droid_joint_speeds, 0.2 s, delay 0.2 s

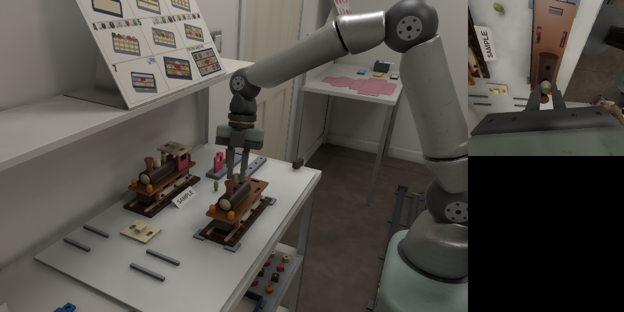R joints -5 21 0 101 17 62 72, 520 98 153, -6 25 -97, -97 -24 0, 21. Torso joints 454. Base. Camera 165 837 591, 40 -81 -43, -89 -46 4

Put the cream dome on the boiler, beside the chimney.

[0.00, 0.01, 0.00, 0.01, 0.00, -0.02, -0.01, 0.86, 0.000, 0.000, 0.000, 0.00]
